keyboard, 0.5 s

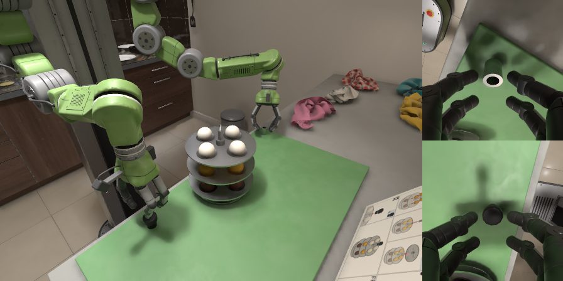R -169 409 363, 0 100 0, -84 0 54, 35, tips 19 -25 147, 18 26 147, -18 25 147, -18 -25 147. L 200 454 781, -9 93 -36, 98 1 -22, 34, tips 18 25 147, 18 -26 147, -18 -26 147, -18 26 147. Base. Camera 503, -2 55 84, 100 3 0

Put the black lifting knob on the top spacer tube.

L> a1 f4 s2 x30 thumb 0 -10 -2 index 0 13 -3 middle 0 13 -2 ring 0 -12 -2
